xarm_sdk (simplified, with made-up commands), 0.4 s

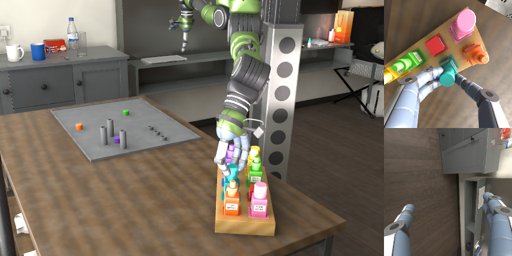R 225 -540 225, 26 -58 -77, 31 -71 63, 126, tips 0 -75 146, 12 74 147, -12 74 147. L 211 726 115, -5 -2 -100, 74 67 -5, 18, tips 0 18 145, 12 -17 147, -12 -17 146. Base. Camera 431 1627 574, -12 -92 -36, -99 12 2
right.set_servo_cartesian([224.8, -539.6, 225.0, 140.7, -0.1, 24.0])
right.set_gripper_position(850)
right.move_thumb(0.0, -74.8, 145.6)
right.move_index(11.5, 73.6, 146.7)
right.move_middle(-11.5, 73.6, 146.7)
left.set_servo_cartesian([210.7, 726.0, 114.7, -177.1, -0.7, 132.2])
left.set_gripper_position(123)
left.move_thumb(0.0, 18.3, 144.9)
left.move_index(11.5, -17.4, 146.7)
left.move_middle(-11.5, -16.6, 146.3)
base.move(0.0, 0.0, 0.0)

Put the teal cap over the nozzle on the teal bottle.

right.set_servo_cartesian([224.8, -539.1, 225.4, 140.7, -0.1, 24.0])
left.set_servo_cartesian([210.0, 724.2, 111.7, -177.2, -0.6, 77.0])
left.set_gripper_position(21)
left.move_thumb(0.0, 8.2, 141.6)
left.move_index(11.5, -6.6, 143.0)
left.move_middle(-11.5, -8.4, 143.7)
base.move(-0.1, 0.0, 0.0)
